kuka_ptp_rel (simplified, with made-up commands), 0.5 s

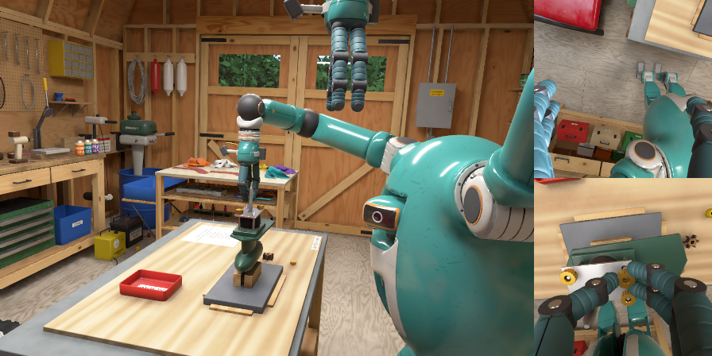R joints 104 60 -71 98 -75 95 -14, 465 -157 257, 0 1 -100, -25 -97 -1, 7, tips 0 -12 145, 12 12 146, -12 13 146. L joints 10 144 30 88 -34 109 -64, 305 316 504, 0 0 -100, 0 -100 0, 126, tips 0 75 145, 12 -74 147, -12 -74 147. Torso joints 475. Base. Camera 384 862 485, 3 -98 -17, -100 -4 5

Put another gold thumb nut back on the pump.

R: PTP_REL {A1 -1.72, A2 -0.08, A3 -0.18, A4 0.89, A5 -1.41, A6 -1.29, A7 -3.06}
R: GRIP(0.0)
L: PTP_REL {A1 -0.10, A2 0.09, A3 0.04, A4 -0.05, A5 0.04, A6 -0.03, A7 -0.01}
